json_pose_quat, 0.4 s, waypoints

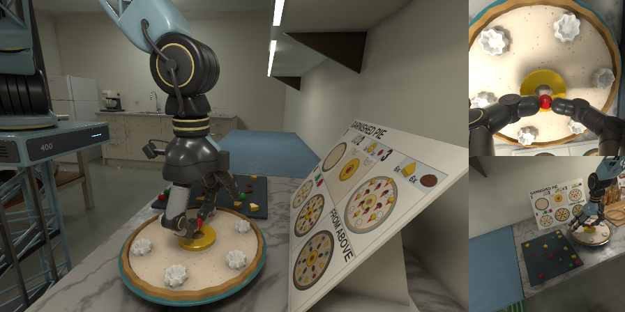R 634 -244 74, 2 8 -100, 33 94 8, 13, tips 0 -21 158, 30 118 163, 0 16 160, -30 118 163. Camera 714 -603 305, -4 97 -25, 100 5 3
{"arm": {"position": [0.634, -0.244, 0.074], "rotation": [0.005, 0.169, 0.985, 0.042], "gripper": 0.013, "thumb": [0.000, -0.021, 0.158], "index": [0.030, 0.118, 0.163], "middle": [0.000, 0.016, 0.160], "ring": [-0.030, 0.118, 0.163]}}

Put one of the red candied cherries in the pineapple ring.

{"arm": {"position": [0.632, -0.248, 0.072], "rotation": [0.005, 0.171, 0.984, 0.040], "gripper": 0.011, "thumb": [0.000, -0.020, 0.158], "index": [0.030, 0.119, 0.161], "middle": [0.000, 0.014, 0.159], "ring": [-0.030, 0.119, 0.161]}}
